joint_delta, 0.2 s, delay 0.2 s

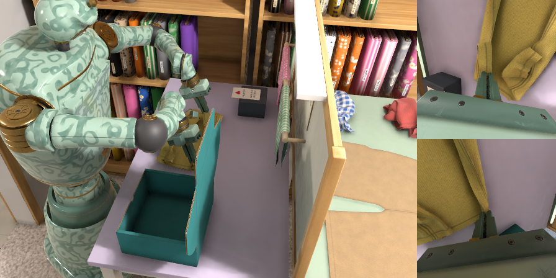R joints 101 -4 -112 95 -145 105 -9, 461 28 37, 37 -23 -90, 91 -12 41, 3. L joints 52 66 -53 132 80 -95 -9, 459 276 68, 40 -5 -91, -91 12 -40, 4. Torso joints 250. Base. Camera 668 -867 944, -13 74 -66, 99 17 0

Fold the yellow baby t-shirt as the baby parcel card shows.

R524473458522496483571497 L430543497550383579513502 T499 B500500500
